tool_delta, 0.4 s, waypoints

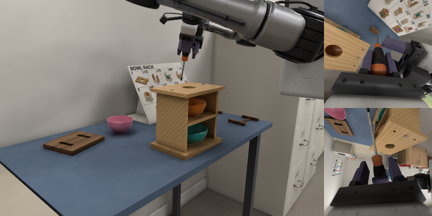R 99 28 1056, -30 74 -60, 95 21 -22, 50. L 96 7 1022, -8 87 49, 30 -45 84, 29. Base. Camera 368, 0 24 97, 100 -1 0

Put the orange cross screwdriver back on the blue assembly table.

R501500514500500500500 L500500500500500500471 B500500500
